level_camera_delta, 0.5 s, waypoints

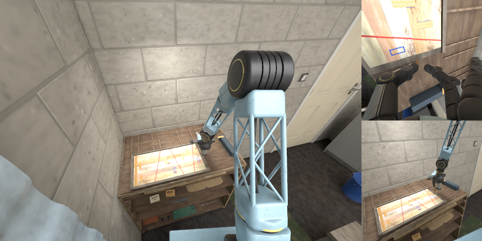R 160 779 672, 0 93 37, -3 -37 93, 14, tips 0 -21 176, 30 117 164, 0 16 178, -30 117 163. Base. Camera 885, 0 61 79, 100 0 0

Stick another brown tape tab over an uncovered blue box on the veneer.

R468511480498475501502t500499500i500508494m500500500r500507494 B500500500
